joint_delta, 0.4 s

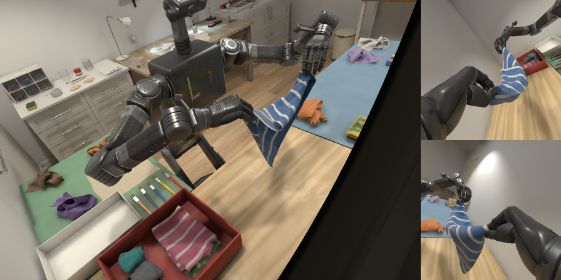R joints 62 62 -38 116 117 -44 -12, 426 -121 1190, 13 67 -73, 46 61 64, 0, tips 15 42 126, 26 49 125, 4 50 127, -12 47 122, -27 49 109. L joints 53 57 -16 103 119 -77 -34, 426 222 1178, 15 -50 -85, -24 82 -52, 0, tips 17 -45 122, 21 -59 126, 4 -57 125, -12 -52 122, -27 -54 109. Torso joints 309. Base. Camera 841 -563 1619, -63 44 -64, 68 72 -17

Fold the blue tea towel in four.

R675494431555266514767501t503526490i494487495m501492496r500501500l500501500 L370524495604401632533501t501486494i499513495m500505497r500500500l500500500 B500500500
